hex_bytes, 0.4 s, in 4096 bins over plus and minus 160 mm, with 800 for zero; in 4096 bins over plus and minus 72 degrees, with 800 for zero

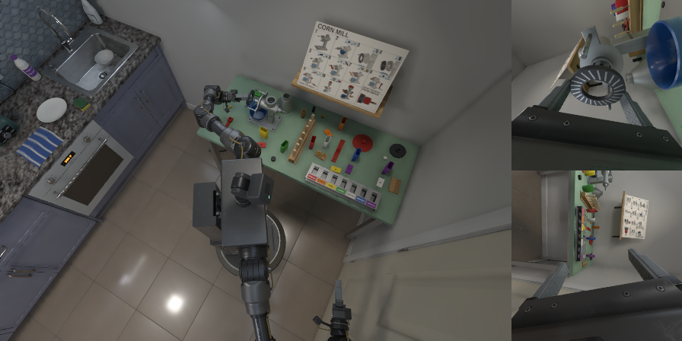R 282 1194 -28, 13 24 96, -16 -95 26, 110. L -102 1314 1027, 97 -17 -16, 22 85 47, 88. Base. Camera 1489, -4 92 38, 100 5 0

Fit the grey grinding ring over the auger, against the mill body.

8008008008008008000008DD8279B68157EE7DB494800800800
